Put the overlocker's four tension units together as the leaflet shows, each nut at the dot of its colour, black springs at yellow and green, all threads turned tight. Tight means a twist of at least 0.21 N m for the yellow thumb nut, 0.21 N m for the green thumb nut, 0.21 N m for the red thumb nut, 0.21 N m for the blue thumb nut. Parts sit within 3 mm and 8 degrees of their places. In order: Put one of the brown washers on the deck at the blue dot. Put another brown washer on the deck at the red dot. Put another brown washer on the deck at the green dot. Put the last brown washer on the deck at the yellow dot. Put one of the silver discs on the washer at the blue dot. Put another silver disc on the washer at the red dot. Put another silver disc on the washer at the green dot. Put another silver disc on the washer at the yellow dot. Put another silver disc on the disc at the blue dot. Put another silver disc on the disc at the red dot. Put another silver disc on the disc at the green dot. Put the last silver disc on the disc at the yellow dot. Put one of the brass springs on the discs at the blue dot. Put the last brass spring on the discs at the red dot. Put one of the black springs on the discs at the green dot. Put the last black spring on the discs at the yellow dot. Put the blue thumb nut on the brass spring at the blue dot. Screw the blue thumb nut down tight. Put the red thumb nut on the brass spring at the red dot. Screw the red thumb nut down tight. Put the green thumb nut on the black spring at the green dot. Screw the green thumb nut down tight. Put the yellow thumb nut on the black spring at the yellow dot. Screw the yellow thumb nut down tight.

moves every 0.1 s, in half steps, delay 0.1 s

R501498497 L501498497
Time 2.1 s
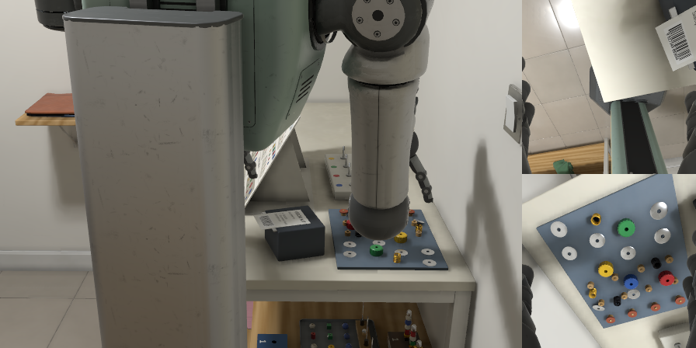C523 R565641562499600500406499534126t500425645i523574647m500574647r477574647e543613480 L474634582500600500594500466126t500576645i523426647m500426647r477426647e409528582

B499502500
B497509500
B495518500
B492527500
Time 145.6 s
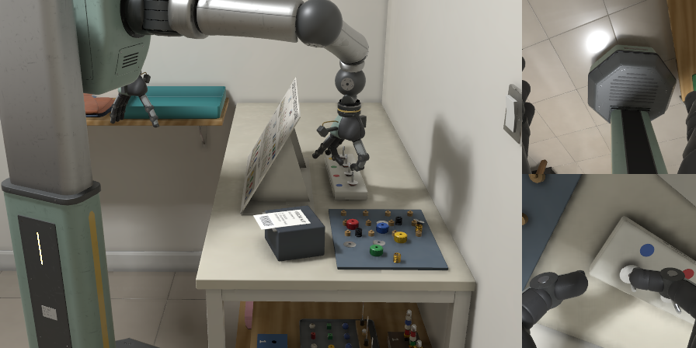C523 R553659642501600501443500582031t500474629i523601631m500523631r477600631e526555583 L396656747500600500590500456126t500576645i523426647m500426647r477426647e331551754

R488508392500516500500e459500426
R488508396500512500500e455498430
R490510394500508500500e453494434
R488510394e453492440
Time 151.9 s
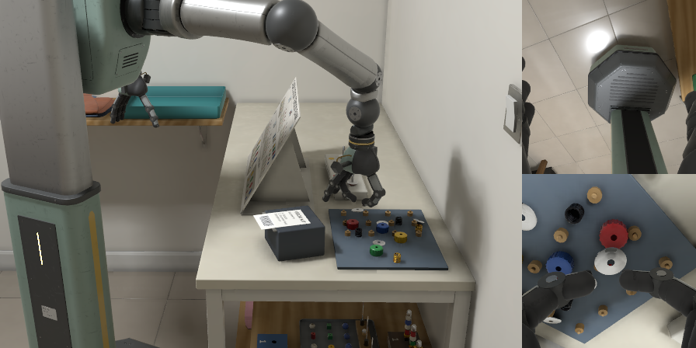C523 R556666605501600500426500567016t500481628i523583643m500514629r477590639e512553560 L396656747500600500590500456126t500576645i523426647m500426647r477426647e331550754

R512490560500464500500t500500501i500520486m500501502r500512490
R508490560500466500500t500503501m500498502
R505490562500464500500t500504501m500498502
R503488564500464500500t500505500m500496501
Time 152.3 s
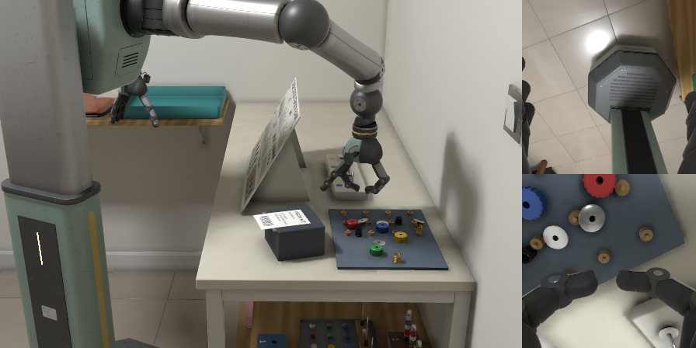C523 R559664618500600500411500545013t500482629i523597634m500513630r477598633e518554568 L396656747500600500590500456126t500576645i523426647m500426647r477426647e331550754

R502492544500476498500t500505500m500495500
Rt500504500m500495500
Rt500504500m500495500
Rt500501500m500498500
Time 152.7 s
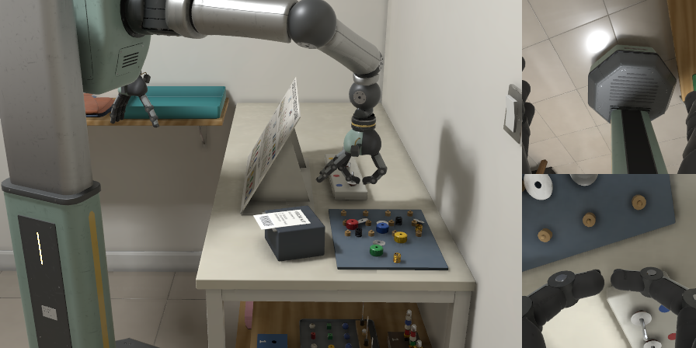C523 R560663627500600500404501528003t500488629i523602630m500508631r477602629e522554574 L396656747500600500590500456126t500576645i523426647m500426647r477426647e331550754

R498500494500500500500t500496500m500507500
R497502486t500492500m500511500
R497506466t500489500m500514500
R496510444t500488501m500512500
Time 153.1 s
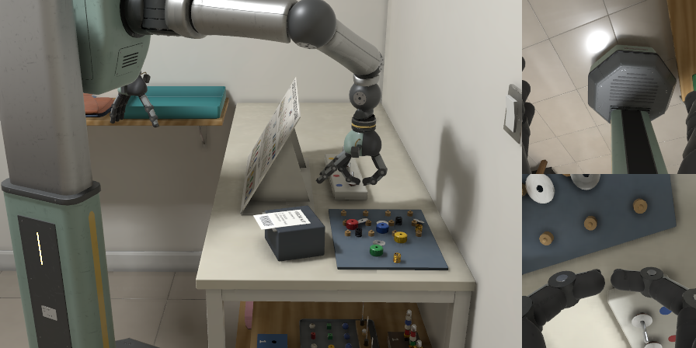C523 R560664626500600500404500528007t500486629i523602630m500511630r477602629e521554574 L396656747500600500590500456126t500576645i523426647m500426647r477426647e331550754

R497514430
R497516430
R498512442t500498500
R496506462t500499499
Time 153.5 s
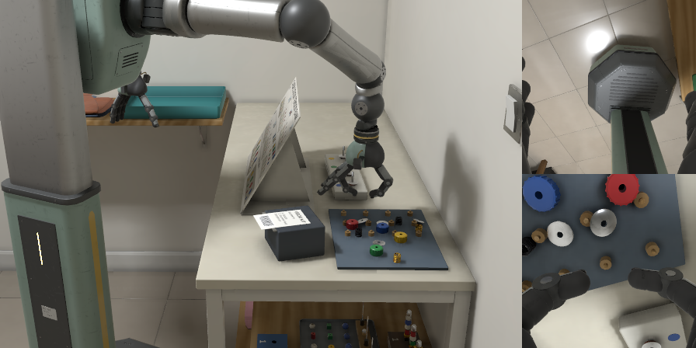C523 R560667612500600500404500528029t500476630i523602630m500523631r477602629e517552567 L396656747500600500590500456126t500576645i523426647m500426647r477426647e331550754

R497502480
hold
hold
R496498500500502500500
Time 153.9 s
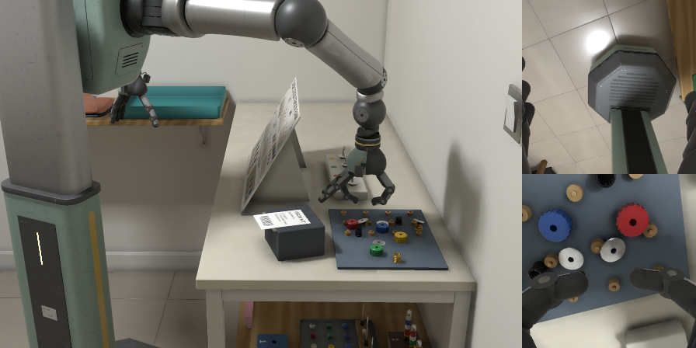C523 R560668607500600500404500528030t500475629i523602630m500523631r477602629e516552565 L396656747500600500590500456126t500576645i523426647m500426647r477426647e331550754

R496500500500512500500
R496502502498524498500
R496502502498530496500
R496500502498532494500
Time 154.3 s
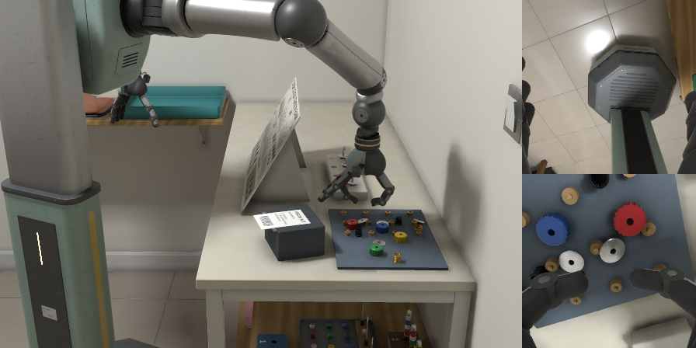C523 R559669607501600499407501537030t500475628i523602630m500523631r477602629e516552565 L396656747500600500590500456126t500576645i523426647m500426647r477426647e331550754

R496500500498534494500e502508500
R496500500496534494500
R496500500498532492500
R496502502498532492500
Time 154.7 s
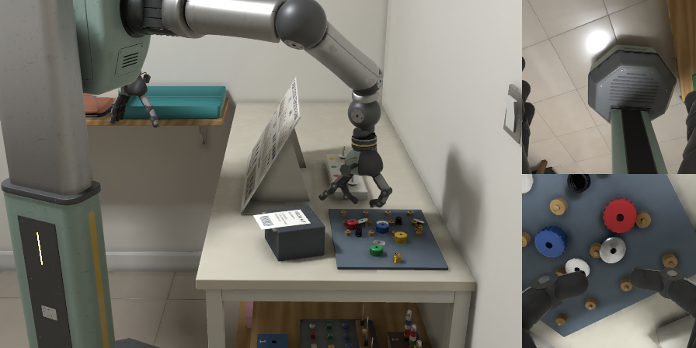C523 R559669608504600496419506559031t500475628i523602630m500523631r477602629e516553565 L396656747500600500590500456126t500576645i523426647m500426647r477426647e331550754

R496500500498532492500
R496500500498532492500
R496500500498532490500
R496502500498532490500
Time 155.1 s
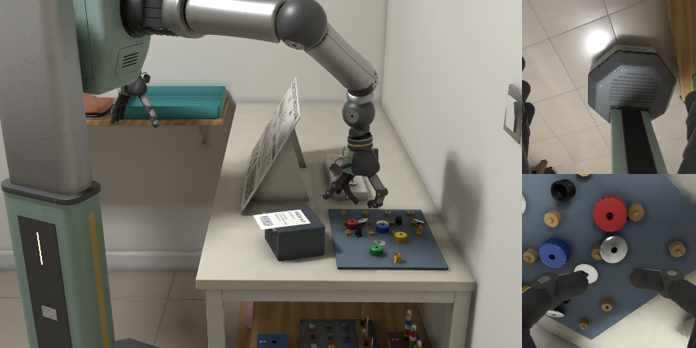C523 R559670608509599493436511576031t500475628i523602630m500523631r477602629e516553565 L396656747500600500590500456126t500576645i523426647m500426647r477426647e331550754

R496500500500530490500
R496500500500532490500
R498500500500532490500
R498502500502532490500e500508504
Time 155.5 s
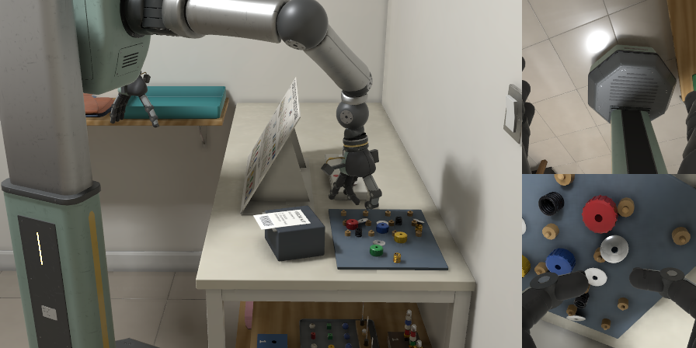C523 R559671608514598489457516589031t500475628i523602630m500523631r477602629e517553566 L396656747500600500590500456126t500576645i523426647m500426647r477426647e331550754

R496502500502530490500
R496500500502532490500
R496502500502532492500
R498502500502530492500
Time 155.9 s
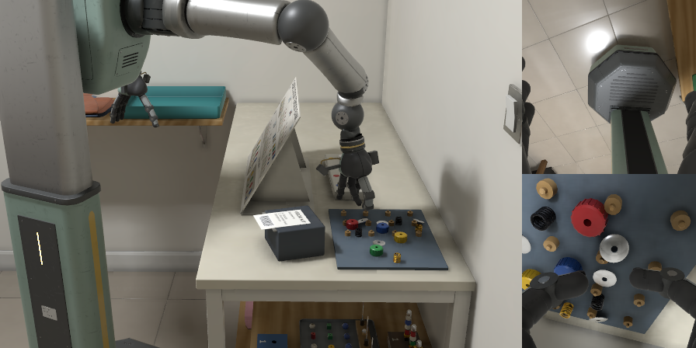C523 R559671608519597486481518597031t500475628i523602630m500523631r477602629e517554567 L396656747500600500590500456126t500576645i523426647m500426647r477426647e331550754

R498504498502522492500
R498506498502514494500
R498502500500506496500
hold
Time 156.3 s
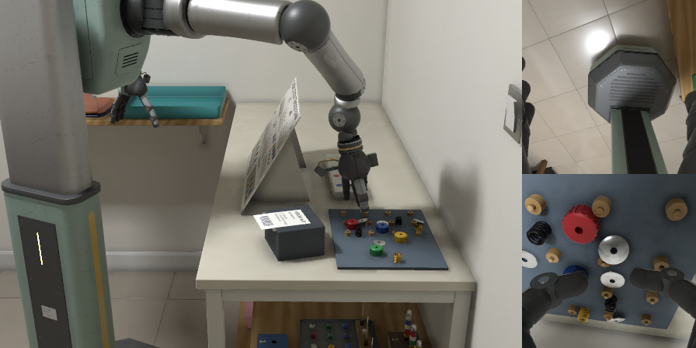C523 R559673608521596484499517599031t500475628i523602630m500523631r477602629e518555568 L396656747500600500590500456126t500576645i523426647m500426647r477426647e331550754

hold
R496498498
R496500498502500500500
R496502498512500501500
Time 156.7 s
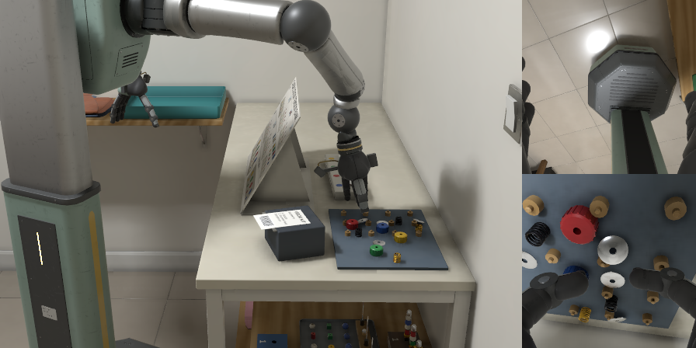C523 R559673608522596483500517599031t500475628i523602630m500523631r477602629e518555569 L396656747500600500590500456126t500576645i523426647m500426647r477426647e331550754

R498506498522498503500
R496512498516498501500
R498516498
R498520502
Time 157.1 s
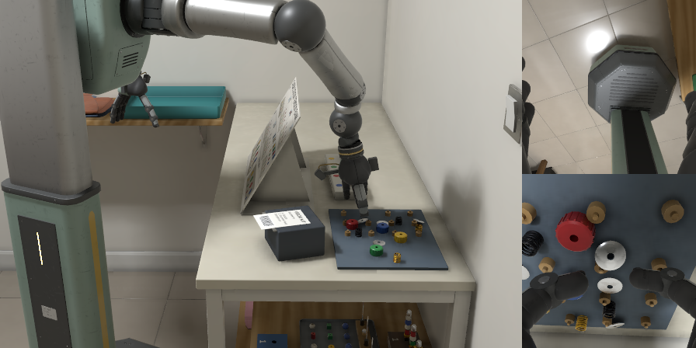C523 R558675608521598493499507600031t500475628i523602630m500523631r477602629e515554564 L396656747500600500590500456126t500576645i523426647m500426647r477426647e331550754

R498522500
R498516500
R498510498
R498504498502500500500
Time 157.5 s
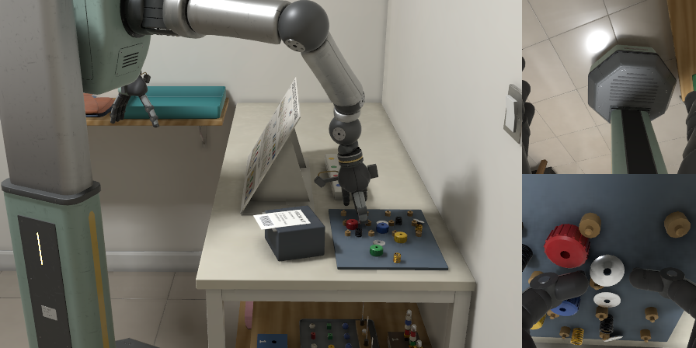C523 R559679608521598493499507600031t500475628i523602630m500523631r477602629e517554567 L396656747500600500590500456126t500576645i523426647m500426647r477426647e331550754

hold
hold
hold
Rt500504500m500497500
Rt500505500m500495500
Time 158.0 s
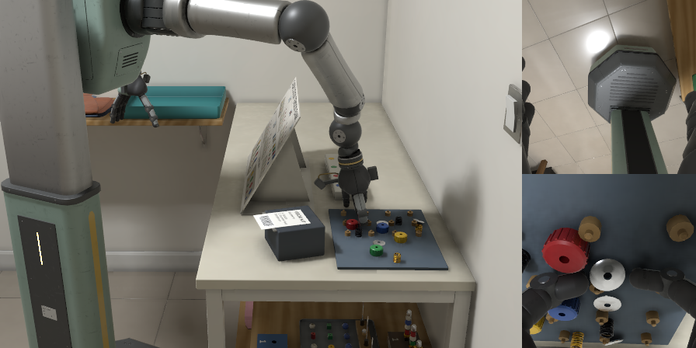C523 R559680608521598494499506600031t500475628i523602630m500523631r477602629e517555567 L396656747500600500590500456126t500576645i523426647m500426647r477426647e331550754

hold
Rt500504500m500495500
Rm500495500
Rt500502500m500495500
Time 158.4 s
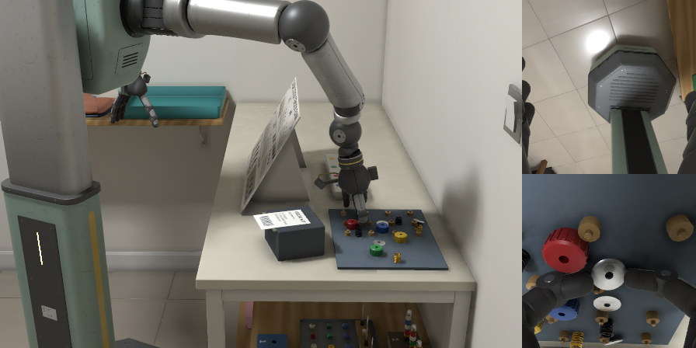C523 R559680608521598494499506600021t500479629i523602630m500518631r477602629e517555567 L396656747500600500590500456126t500576645i523426647m500426647r477426647e331550754

Rt500503500m500495500
Rt500504500m500495500
Rt500504500m500495500
Rt500499500m500495500
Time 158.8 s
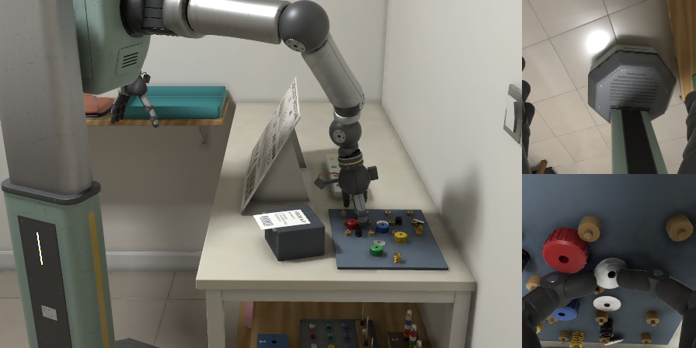C523 R559680608521598494499506600013t500482629i523602630m500513631r477602629e517555567 L396656747500600500590500456126t500576645i523426647m500426647r477426647e331550754

Rm500495500
Rm500495500
Rt500501500m500499500
Rt500504499i500499501m500497498r500498502
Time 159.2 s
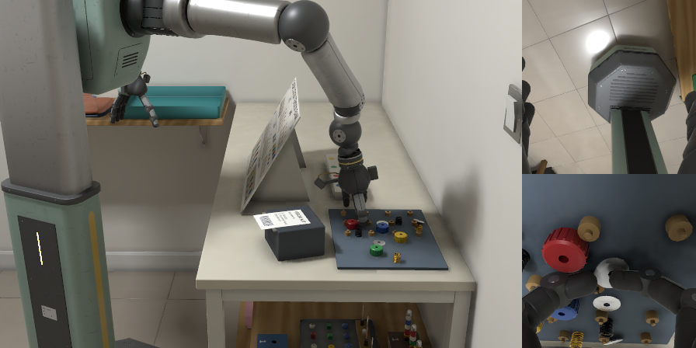C523 R559680609521598494499506600008t500481629i523602630m500508631r477602629e517555567 L396656747500600500590500456126t500576645i523426647m500426647r477426647e331550754

R498494498i500496503r500494505
R498488498t500505498i500494505m500497498
R498480500i500494505m500498499r500494505
R498474500t500501501i500504496m500501502r500504496e489502486
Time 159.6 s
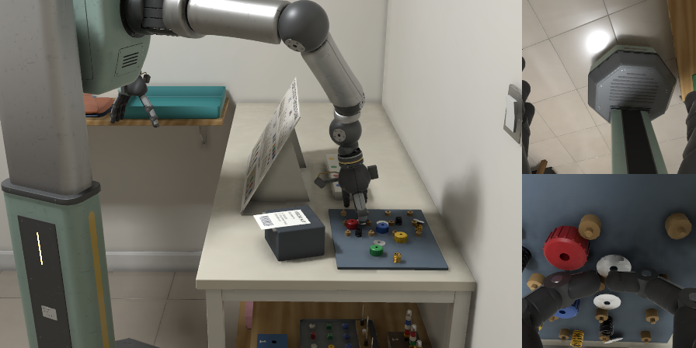C523 R559679608521598494499506600002t500485628i523599633m500505629r477598633e517554567 L396656747500600500590500456126t500576645i523426647m500426647r477426647e331550754

R498472500500500506500t500504501m500500502r500506495
R498472498505500518500t500505501
R500476498507500526500t500505500
R502482498507500526500t500505500i500501499m500499500
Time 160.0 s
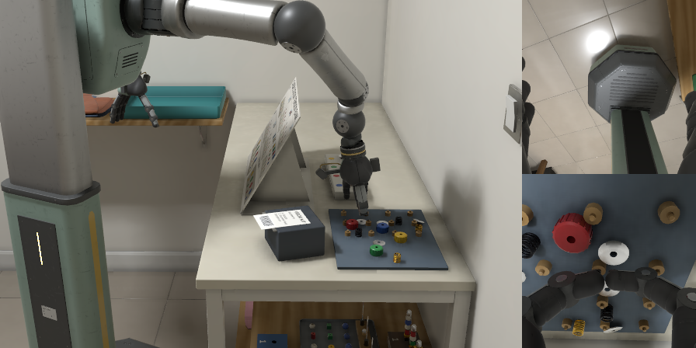C523 R558674608515599496499505600000t500488629i523601630m500505630r477602630e515554564 L396656747500600500590500456126t500576645i523426647m500426647r477426647e331550754

R500490500505500516500t500501500
R498494500t500502499i500499502m500496498r500497503
Ri500497503r500494505
Ri500496503
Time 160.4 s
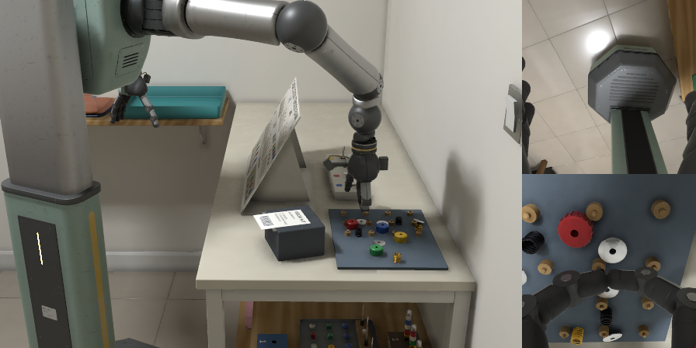C523 R559672609502600499498501600000t500490629i523602629m500505631r477603629e516554565 L396656747500600500590501456126t500576645i523426647m500426647r477426647e331550754

R498500500500500502500t500499499i500498502m500500499r500497502
R498504500502500504500t500491501i500501499m500510500r500502498
R498504500502500504500t500486501i500503498m500517500r500505496
R496504500t500486500i500502498m500517500r500505496
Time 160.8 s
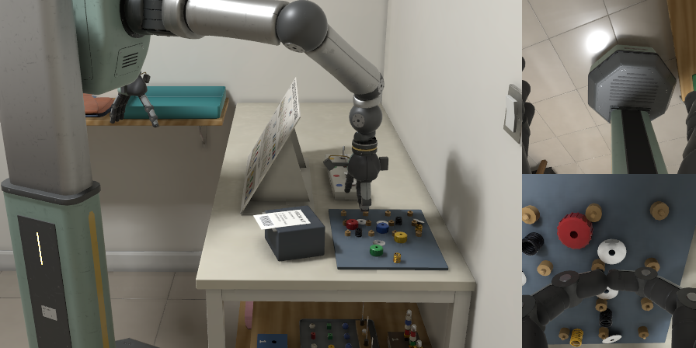C523 R559672609501600500498500600000t500489629i523600631m500506631r477598633e516554566 L396656747500600500590500456126t500576645i523426647m500426647r477426647e331550754

R496502500
R496502500
R496504500i500502498
R496504502i500503498
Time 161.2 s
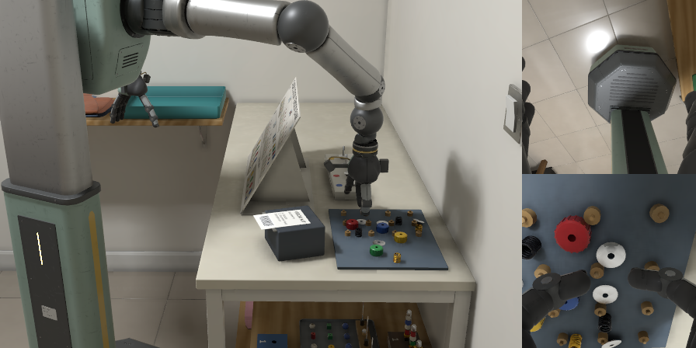C523 R558673609500600500498500600029t500476629i523599632m500523631r477602629e517554567 L396656747500600500590500456126t500576645i523426647m500426647r477426647e331550754

R496504502
R496504500i500504497
Ri500502498
hold
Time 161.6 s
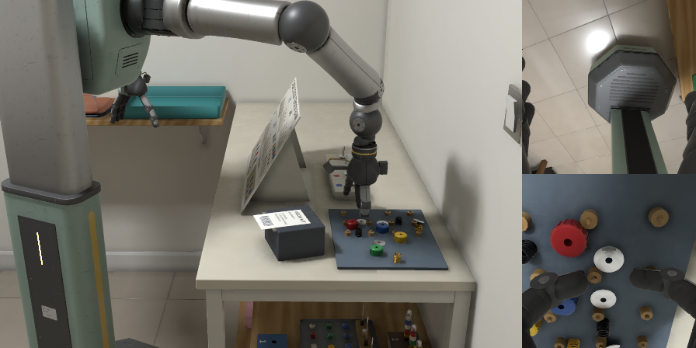C523 R558675609500600500498500600031t500475629i523602630m500523631r477602629e518555567 L396656747500600500590500456126t500576645i523426647m500426647r477426647e331550754

hold
Ri500502498
Ri500503497
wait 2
R498510498500504500500
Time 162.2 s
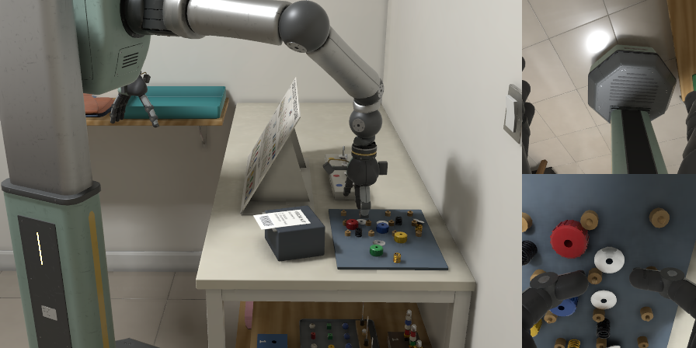C523 R558675609500600500498500600031t500475629i523600631m500523631r477602629e517555567 L396656747500600500590500456126t500576645i523426647m500426647r477426647e331550754

R500522498500508500500
R502526500
R500524500
R498518500
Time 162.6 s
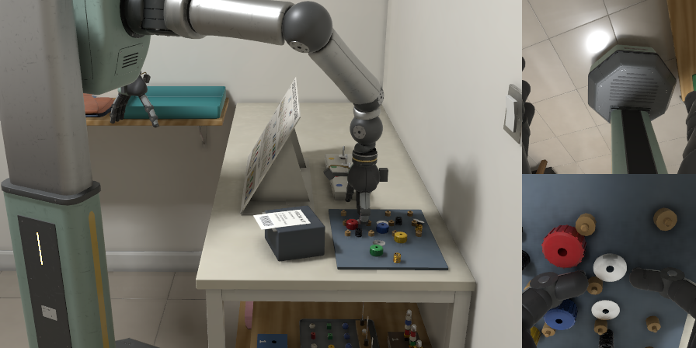C523 R559680609500600500502500600031t500475629i523600631m500523631r477602629e519555570 L396656747500600500590500456126t500576645i523426647m500426647r477426647e331550754

R496510500
R496504498
R498502498
hold
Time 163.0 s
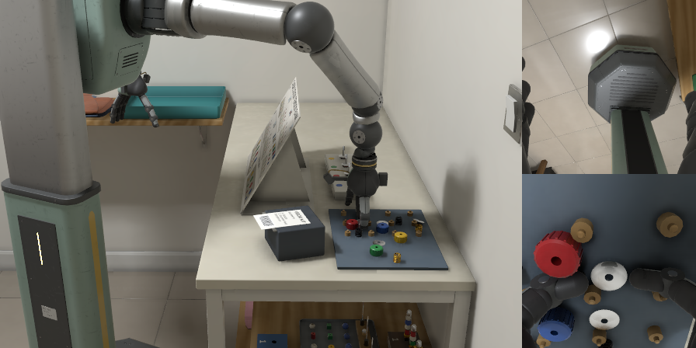C523 R558682609500600500502500600031t500475629i523600631m500523630r477602629e520556572 L396656747500600500590500456126t500576645i523426647m500426647r477426647e331550754

hold
Rt500501500i500502498m500499500
Rt500505500m500496500
hold
hold
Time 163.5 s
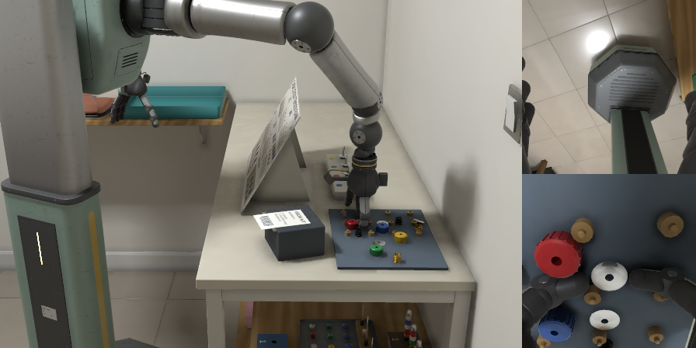C523 R558682609500600500502500600030t500475629i523600632m500523630r477602629e520556572 L396656747500600500590500456126t500576645i523426647m500426647r477426647e331550754

Rm500496501
Rm500500501
Rt500503500
Rt500503500
Rt500504500
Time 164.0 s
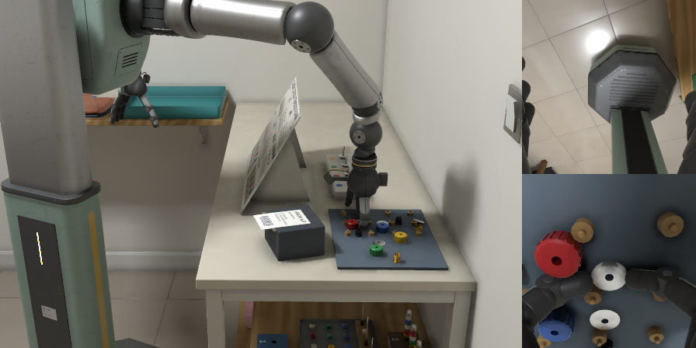C523 R558682609500600500502500600023t500479629i523599632m500520630r477602629e520556572 L396656747500600500590500456126t500576645i523426647m500426647r477426647e331550754

hold
Rt500504500
Rt500499500m500499500
Rt500501499i500501499m500495498r500497503
Ri500498502m500494498r500494505
R498500500t500502499i500495504
R498492500i500495504m500496499r500494505
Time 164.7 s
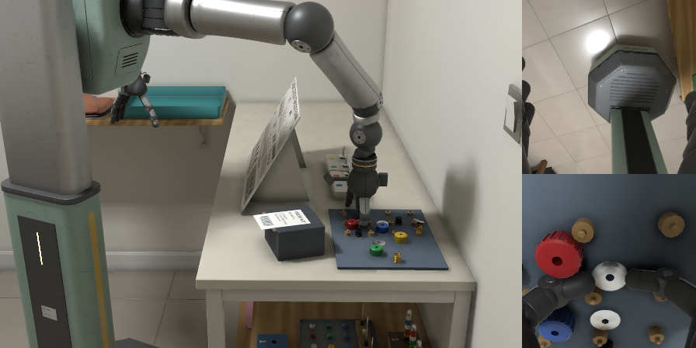C523 R558682609500600500502500600022t500480628i523598633m500520630r477600631e520556572 L396656747500600500590500456126t500576645i523426647m500426647r477426647e331550754

R498484500i500495503r500494505
R498476498t500503499i500497502m500496499r500494505
R496472498i500497502r500496503
R496466500i500495503
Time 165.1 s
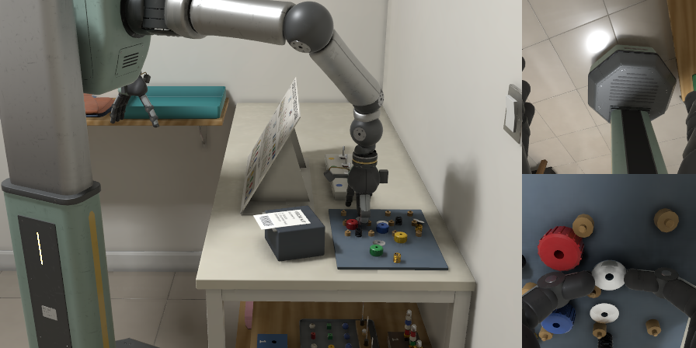C523 R559680609500600500502500600021t500480629i523593637m500519630r477594636e519555570 L396656747500600500590501456126t500576645i523426647m500426647r477426647e331550754

R498462500t500503499
R498474498m500495498
Ri500496502
Ri500496502
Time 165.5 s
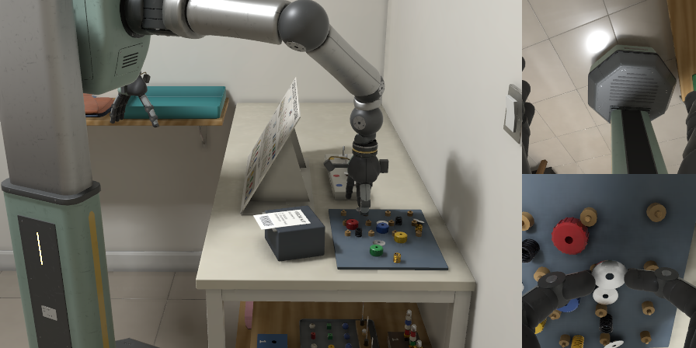C523 R558674609500600500502500600021t500480629i523588640m500519630r477592638e517554567 L396656747500600500590500456126t500576645i523426647m500426647r477426647e331550754

R498498500
R498496500i500497502
R498488500
R496478502500498500500
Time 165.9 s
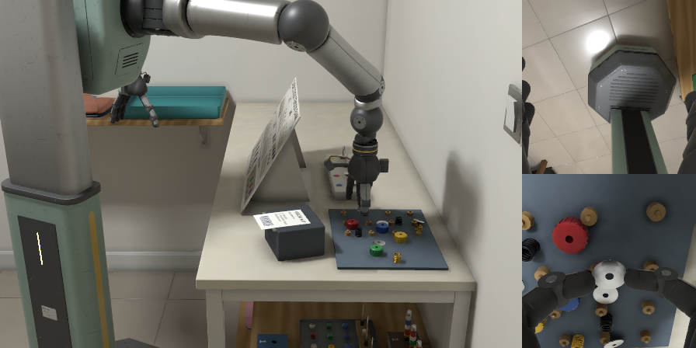C523 R558673609500600500502500600021t500480629i523584642m500519630r477592638e517554567 L396656747500600500590500456126t500576645i523426647m500426647r477426647e331550754

R497474514500486500500
R499474530500474498500
R497480534500466500500
R497486534500464500500
